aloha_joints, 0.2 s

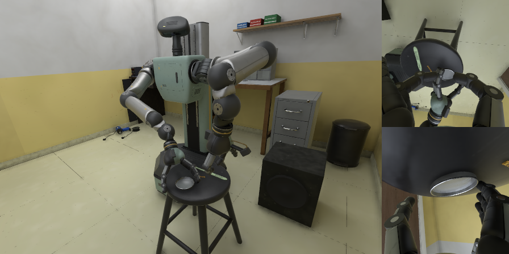R joints 67 -18 -98 64 -31 -28 10, 486 381 471, 33 63 -70, -81 58 13, 121, tips 0 -70 145, 23 65 148, 0 69 147, -23 69 147. L joints 129 70 -140 85 -80 26 -80, 458 520 582, -7 -21 -98, 100 -1 -7, 26, tips 0 23 129, 23 -102 129, 0 -21 131, -23 -102 129. Torso joints 355. Camera 905 801 933, -71 -61 -35, -63 77 -5
[2.244, 1.219, -2.444, 1.478, -1.393, 0.451, -1.403, 0.20, 0.000, 0.023, 0.129, 0.023, -0.102, 0.129, 0.000, -0.021, 0.131, -0.023, -0.102, 0.129, 1.171, -0.311, -1.704, 1.126, -0.540, -0.483, 0.175, 0.96, 0.000, -0.070, 0.145, 0.023, 0.065, 0.148, 0.000, 0.069, 0.147, -0.023, 0.069, 0.147, 0.355]

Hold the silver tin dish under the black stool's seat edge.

[2.243, 1.219, -2.444, 1.477, -1.393, 0.451, -1.403, 0.21, 0.000, 0.022, 0.129, 0.023, -0.103, 0.129, 0.000, -0.022, 0.131, -0.023, -0.103, 0.129, 1.166, -0.273, -1.710, 1.191, -0.538, -0.511, 0.183, 0.96, 0.000, -0.070, 0.145, 0.023, 0.067, 0.147, 0.000, 0.069, 0.146, -0.023, 0.069, 0.146, 0.355]
